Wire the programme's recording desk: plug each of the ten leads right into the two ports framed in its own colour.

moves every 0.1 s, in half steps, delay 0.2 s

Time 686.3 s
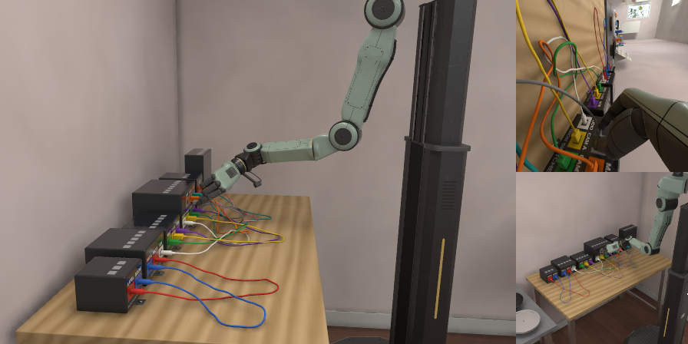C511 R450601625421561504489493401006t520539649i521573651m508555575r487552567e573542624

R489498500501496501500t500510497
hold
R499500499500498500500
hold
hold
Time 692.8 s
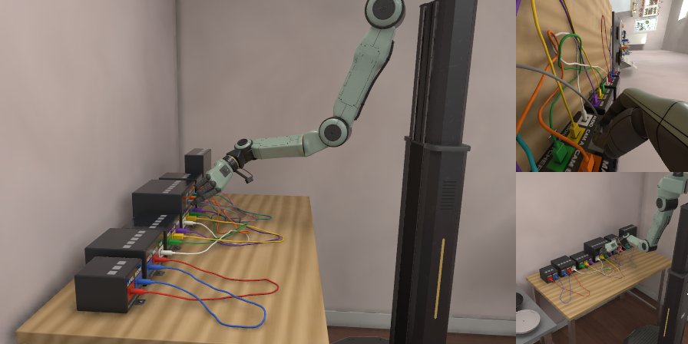C511 R445601625421562501499500400002t523545647i520577651m508555575r487552567e565539626

R494500503500502500500
Rt501528488i506463484
hold
Ri506464485
hold
R494500506
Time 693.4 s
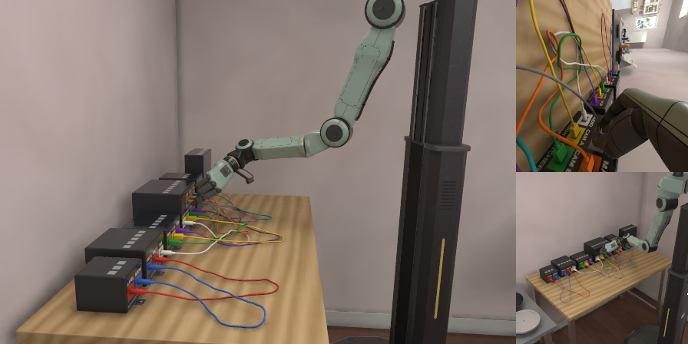C511 R446601625421562502498500400003t522544647i521576651m508555575r487552567e566540626

hold
R494500506
R496500507
Rt504530487i507465485
hold
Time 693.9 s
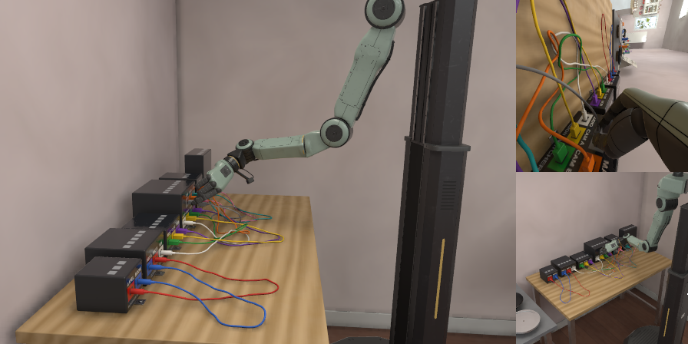C511 R446601625421562502498500400003t521544647i521576651m508555575r487552567e566540626

hold
R492500506t506538480i509457479
R490500507t506540479i509455478
R487500507500500500500
R486500509t506540479i509455477
R483500509500500500500
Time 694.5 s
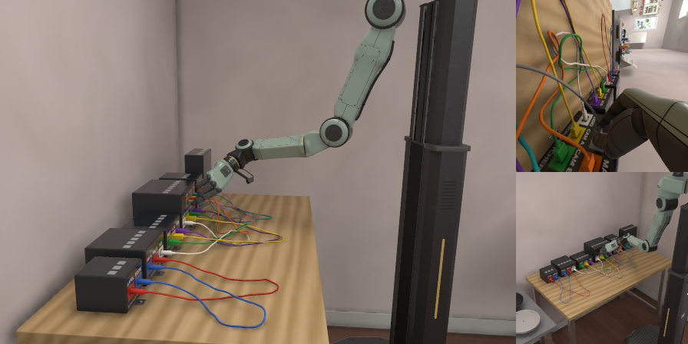C511 R446601625421562501498500400002t522544647i521576651m508555575r487552567e565539626

R482500507
R480498509501500501500
R479500510
R477500509t502537481i509452475
R477500506501504501500
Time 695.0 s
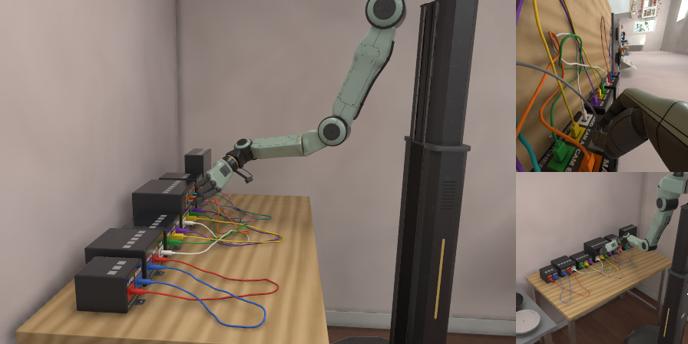C511 R445601626422562499500500400001t523545647i521577651m508555575r487552567e563538627

hold
R477500509
R476500507
hold
hold
R477500509500498500500
